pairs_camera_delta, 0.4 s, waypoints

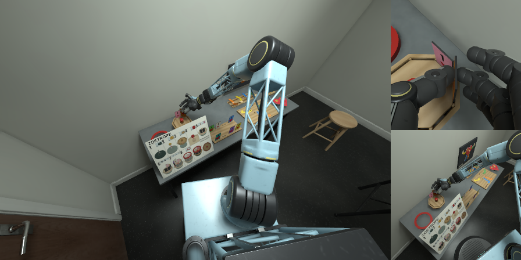R -102 -171 1081, -72 24 65, 25 -78 57, 0, tips 0 -12 175, 30 23 178, 0 9 177, -30 22 178. Camera 917, 0 -59 -81

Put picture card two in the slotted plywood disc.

position x=-7 y=+2 z=+4 rotation rx=+0.7 ry=-5.4 rz=-5.0 thumb thumb_x=+0 thumb_y=+10 thumb_z=-5 index index_x=+0 index_y=+0 index_z=+0 middle middle_x=+0 middle_y=-16 middle_z=-8 ring ring_x=+0 ring_y=+1 ring_z=+0
